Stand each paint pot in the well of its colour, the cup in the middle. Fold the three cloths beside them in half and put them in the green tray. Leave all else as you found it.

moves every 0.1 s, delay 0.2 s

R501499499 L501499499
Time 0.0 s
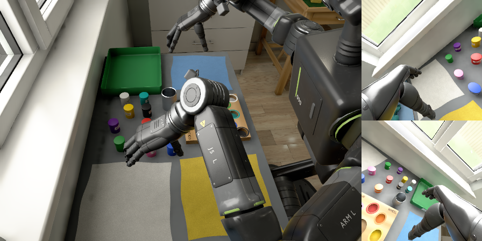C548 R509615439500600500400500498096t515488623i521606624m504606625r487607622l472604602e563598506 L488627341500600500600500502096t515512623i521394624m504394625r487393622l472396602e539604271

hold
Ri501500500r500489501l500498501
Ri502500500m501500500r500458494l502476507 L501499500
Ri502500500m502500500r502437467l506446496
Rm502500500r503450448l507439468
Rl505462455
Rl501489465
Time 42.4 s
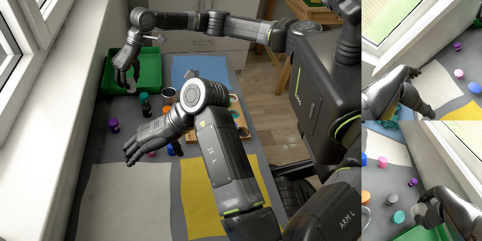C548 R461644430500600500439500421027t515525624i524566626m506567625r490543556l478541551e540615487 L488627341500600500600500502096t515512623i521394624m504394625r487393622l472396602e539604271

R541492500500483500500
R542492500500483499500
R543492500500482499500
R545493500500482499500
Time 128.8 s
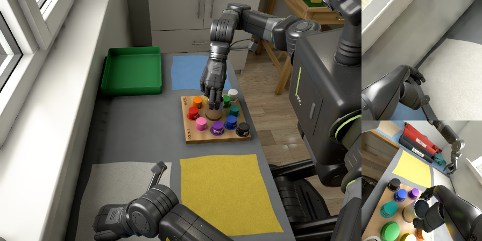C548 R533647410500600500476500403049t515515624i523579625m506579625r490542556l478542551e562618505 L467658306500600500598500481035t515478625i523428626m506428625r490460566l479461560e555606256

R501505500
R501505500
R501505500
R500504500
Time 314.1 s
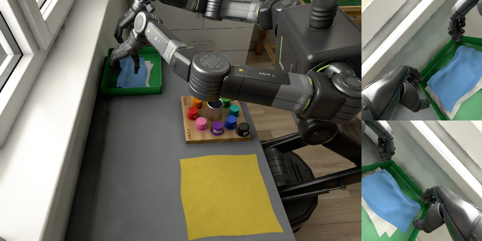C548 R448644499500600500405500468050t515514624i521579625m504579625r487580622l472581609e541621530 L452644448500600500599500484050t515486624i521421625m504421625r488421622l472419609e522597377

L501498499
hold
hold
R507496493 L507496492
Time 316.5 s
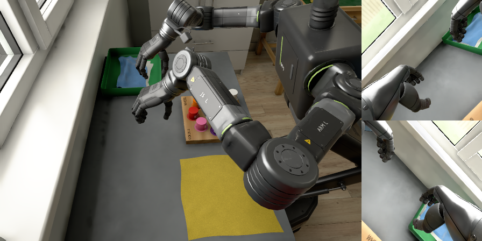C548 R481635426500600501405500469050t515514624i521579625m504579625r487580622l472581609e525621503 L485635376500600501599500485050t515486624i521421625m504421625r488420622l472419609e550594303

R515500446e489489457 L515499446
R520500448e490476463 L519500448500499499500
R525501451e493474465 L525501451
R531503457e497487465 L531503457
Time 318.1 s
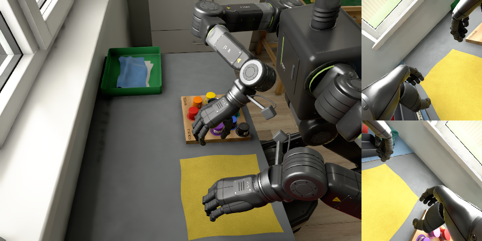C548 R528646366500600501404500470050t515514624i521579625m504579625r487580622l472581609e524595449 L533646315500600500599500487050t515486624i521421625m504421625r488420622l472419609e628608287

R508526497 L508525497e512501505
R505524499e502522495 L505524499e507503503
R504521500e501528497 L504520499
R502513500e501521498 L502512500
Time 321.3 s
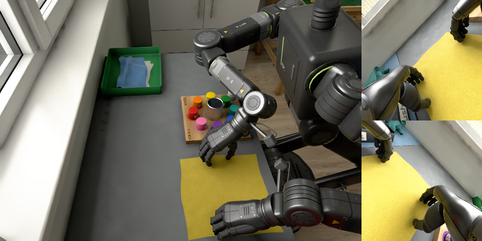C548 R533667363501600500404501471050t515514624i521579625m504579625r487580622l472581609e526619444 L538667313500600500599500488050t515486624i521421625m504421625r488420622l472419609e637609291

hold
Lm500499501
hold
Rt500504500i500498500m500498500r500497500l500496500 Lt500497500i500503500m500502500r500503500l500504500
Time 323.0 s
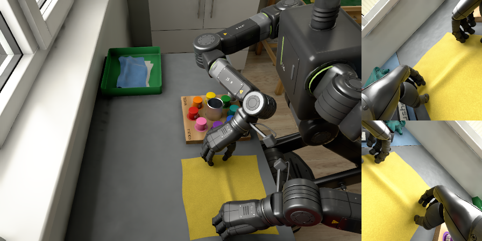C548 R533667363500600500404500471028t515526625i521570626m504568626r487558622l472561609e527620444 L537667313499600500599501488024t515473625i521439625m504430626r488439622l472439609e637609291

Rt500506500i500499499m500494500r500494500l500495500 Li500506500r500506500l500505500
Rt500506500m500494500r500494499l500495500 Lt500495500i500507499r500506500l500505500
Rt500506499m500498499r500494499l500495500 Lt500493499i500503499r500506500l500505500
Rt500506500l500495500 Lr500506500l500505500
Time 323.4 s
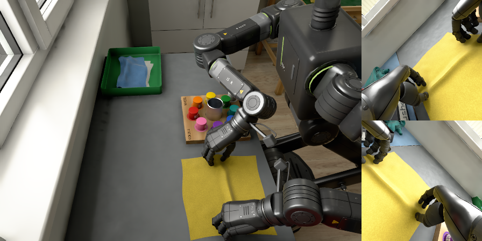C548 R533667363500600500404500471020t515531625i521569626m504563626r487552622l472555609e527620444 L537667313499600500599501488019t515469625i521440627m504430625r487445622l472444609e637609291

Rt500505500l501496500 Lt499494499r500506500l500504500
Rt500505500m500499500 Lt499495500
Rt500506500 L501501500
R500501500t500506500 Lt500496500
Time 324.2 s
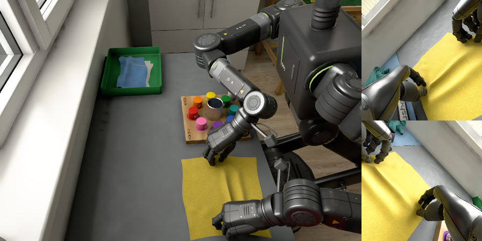C548 R534667363501600500404501471010t514540626i521569625m504562625r487548621l473550609e527620444 L538667313499600500599501488008t515458625i521441626m504429625r487453622l472451609e637609291

R499501501m500497499 Lt500497499i500504499r500488500l500492500
Lt501493497i500508498m500504500r500490500l500491500
Lt501490496i499510497
Rt499492503i500500501m500500501r500498500l500498500 Lr500499500
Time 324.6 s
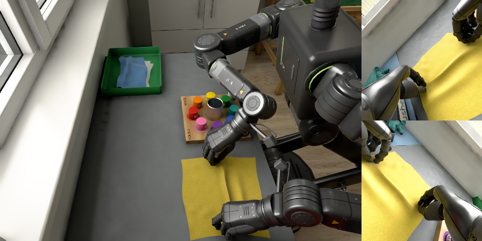C548 R533667363501600500404501471000t516551621i521564625m504559624r487558621l473561609e527620444 L537667313499600500599501488003t515454624i521441626m504430625r487448622l472447609e637609291

Rt499495503i500498501m500497501r500496500l500495500 Lt501493498
Ri500497501m500496501r500496500l500495500 Lm500501500
Rt500501501i500495500m500495500r500495500l500495500 Lt501502501i500507499m500504500r500506500l500505500
Ri500494499m500494499r500495500l500495500
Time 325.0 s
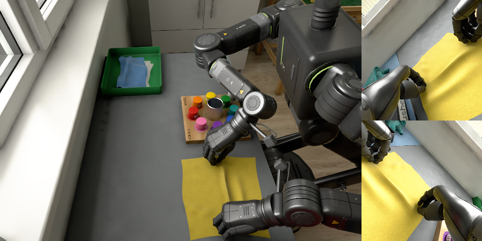C548 R533667363500600500404500471000t515546624i521563626m504558626r487556621l473558609e527620444 L537667313499600500599501488000t514451623i521442626m504433625r487444622l472442609e637609291

Ri500493499m500500499r500495500l500495500 Li500507499m500504500r500506499l501506500
Rr500495500l500495500 Li500503499m500504500r500505499l501506500
Ri499495500 Lm500504500
Ri499494500 Lm500504500
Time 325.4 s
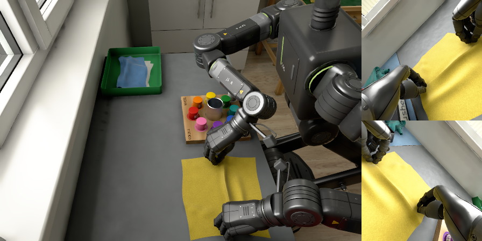C548 R533667363500600500404500471000t515547625i522557625m504555625r487550621l472552609e527620444 L537667313499600500599501488000t514454624i521444627m504438625r487450622l472448609e637609291

Ri499493500 Lm500505500
Ri500492498 Lm500505500
Rt501505499i500495498r500501500l500501500 Lm500505500
Rt501509497i500494498m500499500 Lm500505500
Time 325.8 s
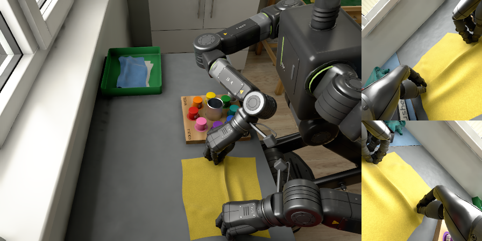C548 R533667363500600500404500471000t514545625i521553626m504556625r487547621l472549609e527620444 L537667312499600500599501488000t514454624i522443627m504444625r487453621l473451609e637609291

Rt502514495i499493497m500497499 Lm500506500
Lm500506500
R500499501 L500499501500500500500
Rr500499500 Lt501493498i499506498m501503498
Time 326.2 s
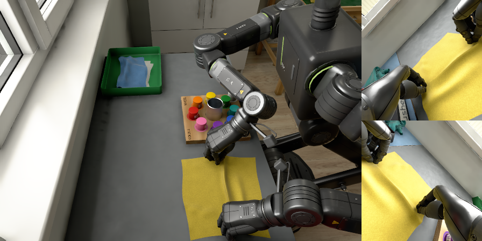C548 R533667363501600500404500471000t514546625i521552626m504555625r487548621l472550609e527620444 L537667313499600500599501488000t515454625i522444626m503448627r487453621l473451609e637609291

Lt501489496i499508497m501503497
Lt501488496i499509497
Rt503513496
Lm500503499
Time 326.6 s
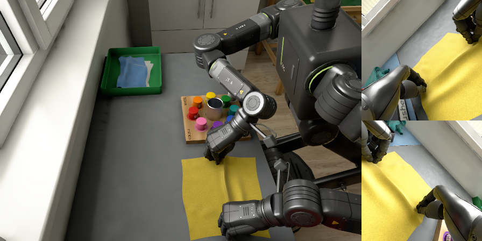C548 R533667363501600500404501471000t513545625i521551626m504555624r487548621l472550609e527620444 L537667312499600500599501488000t514453624i521445626m504450625r487453621l473451609e637609291

hold
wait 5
R501500501 L501500501
R501500501500500501500 L502501501499500499500
hold
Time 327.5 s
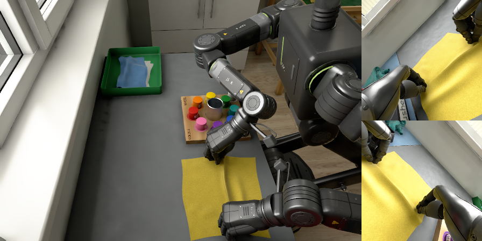C548 R533667363501600500404501471000t513545625i521551626m504555624r487547621l472550609e527620444 L537667313499600500599501488000t514452624i521445626m504450625r487453621l473451609e637609291

R500500501
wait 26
R500498501 L501498501
R500495501 L501496501
R501492501 L501493501
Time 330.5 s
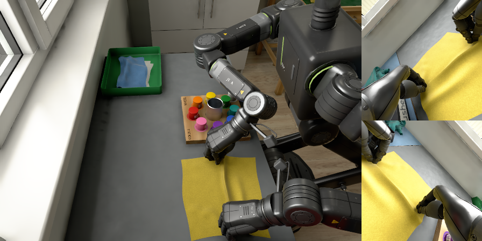C548 R533667363500600500404500471000t513545625i521551626m504555624r487547621l472550609e527620444 L537667312500600500599500488000t514452624i521445626m504450625r487453621l473451609e637609290

R501491501t503512496i499496499m500499500r500501500 L501491501i499508497m501502499l500499500
R501491501t503502499i500504501m500505501r500508501l498507501 L500490501t502501500i500500499m500495500r499492502l498493501
R500492501t502487501i501516501m500511501r499521502l498519502 L500492501t502514501i500489500m499483501r499479502l497481502
R500494500t502472500i501524499m500523500r500529501l500526500 L500494501t501528502i501480501m500475501r499473502l499474501
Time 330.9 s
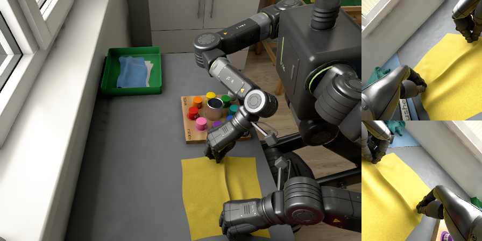C548 R533665363500600500404500471000t513546625i521552626m504555625r487548621l472550609e527619444 L538665312500600500599500488000t514452624i521445626m504450625r487453621l473451609e637609291

R500496500t501472500i500521499m500519500r501519500 L499495501t501529501i500479500m500481500r500476500l502476499
R500497501t500480499i499514499m500513500r501508499 Lt500522499m501487499r502488498
R499497501i499506499r501505499l501507499 L500498501m500493499r501494498l501493498
Rr500505499 L500498501i499498499
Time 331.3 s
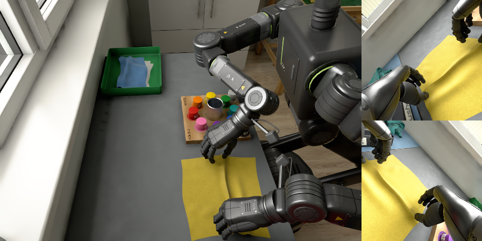C548 R533663363500600500404500471041t515520625i522575626m504577625r487575623l471576610e527618444 L537662313500600500599500488038t516478626i522424626m504426626r486424623l472423610e637609291

Lr500498500
R500500501
hold
L499499501
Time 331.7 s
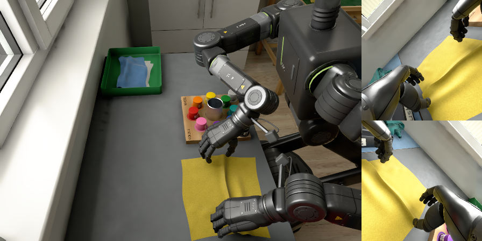C548 R533662363500600500404500471050t515515625i521579625m504579625r487580622l472581609e526618444 L537662313500600500599500488049t515485624i521421625m504420625r487420622l472419609e637609290

R500499501
L499500501
R499500501
hold
hold
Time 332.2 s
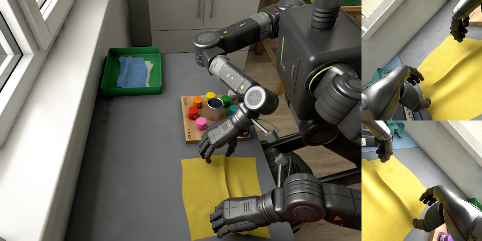C548 R532662363500600500404500471050t515515625i521579625m504579625r487580622l472581609e526618444 L537662313500600500599500488050t515486624i521421625m504420625r487420622l472419609e636609290

hold
hold
hold
L501499501
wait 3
R503500500t500505500i500495500m500495500r500495500l500495500 L500500501t500495500i500505500m500505500r500505500l500505500
R506501500500500499500t500506499i500498500m500499500 L499501501500500499500
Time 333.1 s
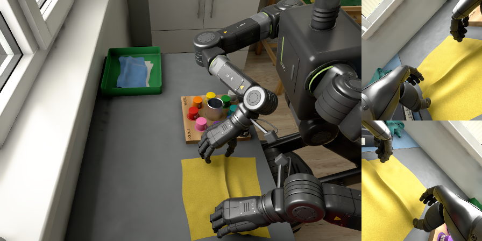C548 R532663363500600500404500471050t515515625i521579625m504579625r487580622l472581609e526618444 L537663313500600500599500488050t515486624i521421625m504420625r487420622l472419609e636609290

R508502500t500503500m500498500r500498500l500499500 L498503501t500498500i501500500m501500500
R507503501t500501500i500499500m500499500r500498500l500499500 L498504501t500494500i500502500m500501500
R504505501t500505500i500497500m500497500r500499500 L499504501t499499500i500501500
R502506501t500501500i500499500m500499500 L500505501t500498500i500502500m500502500
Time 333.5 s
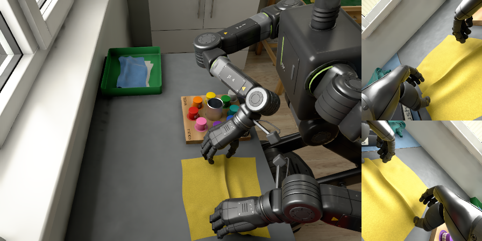C548 R535664363501600500404501471043t515519624i521577625m504577625r487576622l472578609e527619443 L536664313501600500599499488042t516481624i521424625m504423625r487425622l472423609e635608290

R501506501t500505499i500497500m500498500 L500505501t500502500m500501500
R500505501t500498500i500499500m500499500 L500505501t500501500
R500504501 L500503501
R500502501i500501500 L500502501
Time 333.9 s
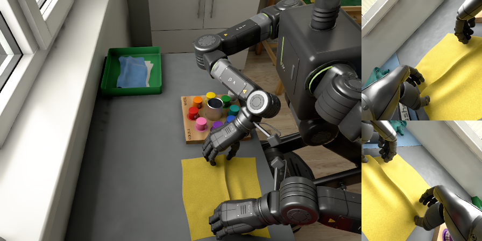C548 R535667363501600500404501471036t515523624i521574625m504574625r487575622l472577609e527621443 L536667313501600500599499488040t515480624i521426625m504425625r487425622l472423609e634608289

Rt500498500
R500500500 L501500501
hold
R501500501m500501500
Rt500502500i500498500m500499500r500498500l500498500 Lt500498500i500502500m500503500r500502500l501502500
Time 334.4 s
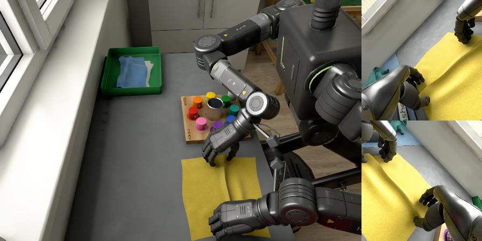C548 R535667363501600500404501471040t515519624i521574625m504574625r487575622l472577609e527621443 L536667313501600500599499488040t515480624i521426625m504425625r487425622l472423609e634608289

R502500501t500504500r500494500l500494500 L502500500t500496500m500501500r500505500l501505500
R502500501t501508499i500496500m500498500 L503500500t500492499i500504500m500502500r500505500e502505502
R503500502t501512498i500494499m500496499r500496500 L504500500t501488498i500506499m500503499r500504500l500504500e504504502
R504500502m500495499r500497500l501498500 L504500501i500507499m500504499r500503500l500503500
R504500502t500507499i500495499m500495500r500497500l501497500 L504500501t500493498i500506499m500505499r500503500l500503500
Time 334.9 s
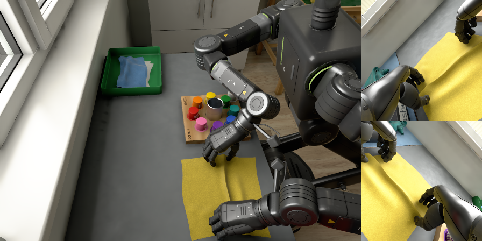C548 R535667363500600500404500471034t515524624i521572625m504574625r487570622l472571609e528621443 L536667313501600500599499488033t515475624i521428625m504426625r487430622l473428609e635609290

R504499502t500504499i500496499r500497500 L504499501t500496499i500505499r500503500l500503500
Rt500503500i500495500m500497500r500497500l500497500 L504499500i500505499m500503500r500503500l500503500
R503499501t500503500i500496500m500496500r500497500l500497500 L503499500t500498500m500502500
R504500501t500503500i500497500 L503499501t500498500i500502500m500502500r500502500l500502500
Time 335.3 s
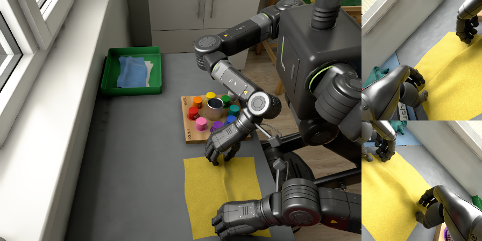C548 R537667363500600500404500471020t516533622i521567624m504569625r487566622l473568609e528621443 L538667312501600500599499488018t516466622i521434624m504431624r487434622l473432609e637609290

R503499502t500504499i500497499m500496499r500497500l500497500 L503499501t500498500i500502500m500502500r500502500l500502500
Ri500497499m500496499r500497500l500497500 Lt500498500i500502500m500502500r500502500l500502500
R501500501i500497500l500497500 Lt500498500i500502500m500503500r500502500l500502500
Rt500502500m500498500r500498500 Lt500498500i500502500r500502500l500502500
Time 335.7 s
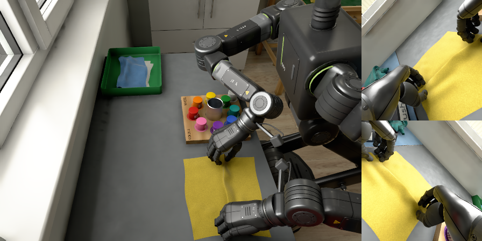C548 R538667363501600500404501471011t516537622i521563624m504565624r487563622l473565609e528622443 L539667312501600500599499488014t516464622i521437624m504433624r488436622l472434609e638609291

Lt500498500i500502500m500503500r500502500l500502500
Rt500502500i500499500m500498500r500498500l500498500 Lt500498500i500502500r500502500
Rt500502500i500498500m500498500r500498500 Lt500497499i500502500m500502500r500502500l500502500
Rm500498500r500498500l500498500 Li500502500m500502500r500502500l500502500
Rr500498500l500498500 Li500502500m500502500r500502500l500502500
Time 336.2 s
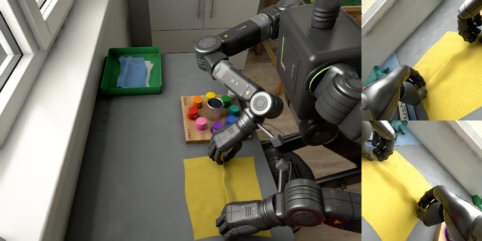C548 R538668363501600500404501471005t516540622i521559624m504561624r488559622l473561609e528622443 L539667312501600500599499488006t516460622i521440624m504437624r488440622l472438609e638609291

Rt499498501r500498500
Rt499496501i500501500l500498500 Lt499500501r500501500l500501500
Rt499496502i500501501m500500501 Lt499502501i499500500r500501500l500501500
Rt500496501i500502501r500499500 Lt499503501i500499500
Rt500497501 Lt499503501r500501500l500501500
Ri500501500m500499500r500499500l500499500 Lt499504502i500499501m500500501r500501500
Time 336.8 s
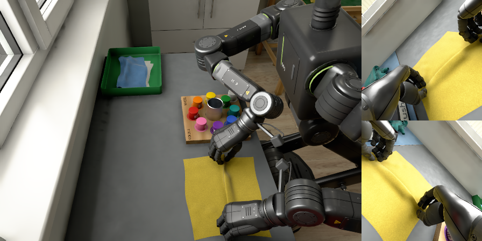C548 R538667363501600500404501471009t515536623i521560625m504561625r488556622l472558609e528622443 L539667312501600500599499488007t516462622i521441624m504439624r488442622l472440609e638609291

Li500499501
R500498501500500499500 L500498501t500502501l500501500
R500495501500500498500t500498500 L500495501500500498500r500502500l500502500
R500492501501500497500t500498501i500501501m500501501r500501500l500501500 L500492501500500497500t500501500i500499500r500501500l500500501
R499490500501500496500t500493501i500507501m500507501r500508501l499508501e499493498 L500490502499500496500t500507500i500494500m500494500r500493501l500493501
R498491499501500496500t500487501i500512501m500513501r500517500l500515501 L499491503499500495500t500514500i500487500m500488500r500485500l500485501
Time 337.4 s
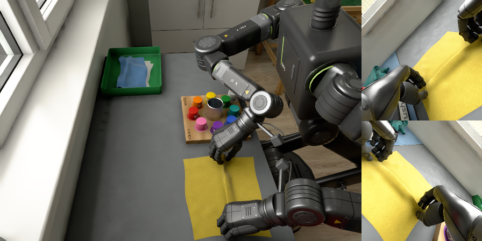C548 R538666363503600500404503471011t515534624i521560625m504560625r488556622l472557609e528621443 L539666312503600500599497488011t515465624i521440625m504439625r488444622l472442609e637608290

R497493499501500496500t500486500i500513500m500513500r500514500l500517500 L497493503499500495500t500515500i500486500m500487500r500482500l499484500
R496496499501500496500t500490500m500509500r500509499l501509499 L495496502500500496500r500488499l500488499
R496498500501500496500r500507500l501507499e499495500 L495498501500500497500r500493500l501493499
R496500500r500505500e498491500 L496499501499500498500
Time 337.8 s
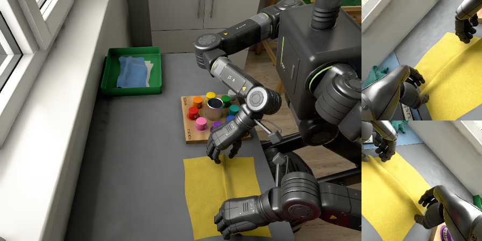C548 R537663363508600502405509471037t515521625i521573626m504573626r487571622l472573610e527620443 L539664313509600499599491488037t515479624i521427625m504426625r488428622l471426610e632608289

R496500500l500503500e498490499 L496500501499500499500r500499500
R497501500e499493499 L497501501
R498502500 L498502501
R499503500 L499503502
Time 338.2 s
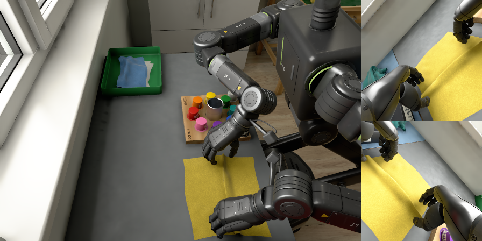C548 R535664362511599503405512471042t515518625i521575626m504575626r487576622l473578609e526616443 L537664313512599498599488488042t515482624i521425625m504424625r487424622l473422609e629608287

R500505501 L500504501
R500505501 L501505501
R500504501 L501504501
L500502501
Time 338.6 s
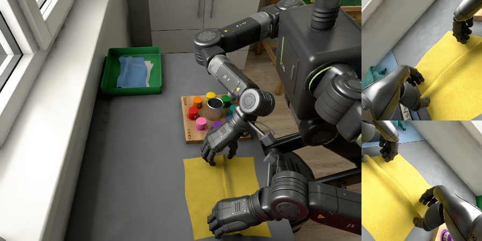C548 R535665362511599503405512471042t515518625i521575626m504575626r487576622l473578609e526617443 L536665313512599498599488488042t515482624i521424625m504424625r487424622l473422609e628607287

R501501501
Rm500501500
hold
Ri500501500m500501500 Li500499501m500499500
Rt500503500i500498500m500499500r500495500l500496500 L501500501t500499500r500503500l500504500
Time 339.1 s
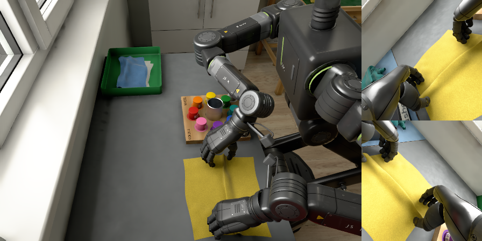C548 R535667362511599503405511471042t515518625i521575625m504575625r487576622l473578609e527617443 L536667313511599498599488488042t515482624i521425625m504425625r487424622l473422609e628607287

R502500501t500508499i500496500m500498500r500493500l500493500 L503500500t500495500i500501500m500501500r500506500l500506500
R504501502t500511498i500494499m500497499 L504501500t500499500i500502500r500502500l500501500
R505501502t501511498i500493499m500496499r500496500l500496500 L504501500500500499500t500496500i500504500m500504500r500502500l500502500
R505501502t500506499r500497500l500497500 L504501500i500504500m501500500r500502500l500503500
R504500502t500505499i500494499m500497500r500497500 L505501500t500499500i500502500m500501500r500502500l500502500
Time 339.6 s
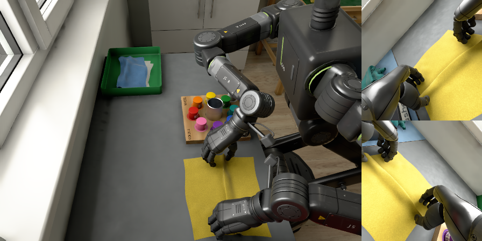C548 R535667363511599503405511471029t515528623i521572625m504572625r487569622l472571609e527617443 L537666313511599498599489488039t515479624i521424626m504426625r487428622l473425609e629607287

R504500502t500504499i500494499m500497500l500497500 L506502501t500496500i500501499m500504500r500505500l500505500
R504500502t500504499i500494499m500497500r500498500 L506502501t500496500
R504500502t500503500m500497500r500498500l500497500 L506502500t500496500i500501500m500504500r500505500l500505500
R504500502i500498500r500498500 L506502500t500496500i500500501m500504500l500504500
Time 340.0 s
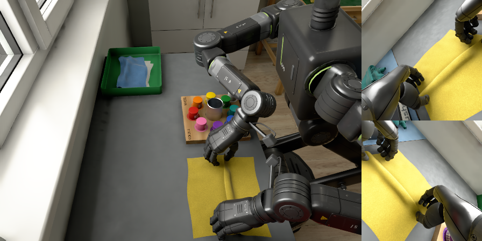C548 R537667363511599503405511471020t516533622i521566624m504569624r487567622l472568609e527618443 L537666313511599499599489488036t515476624i521421625m504429625r488432622l472430609e630607288

R504500501t500502500i500498500m500497500r500498500l500498500 Lt500496500i500501500m500504500r500502500
Rt500503500i500498500m500497500r500497500l500498500 Li500501500m500504500r500501500l500501500
Ri500498500m500496500l500498500 Lt500498499i500503499m500499500r500496500l500495500
Rt500503500i500498500m500496500r500498500l500498500 Lt499500500i500502500m500501500r500501500l501500500
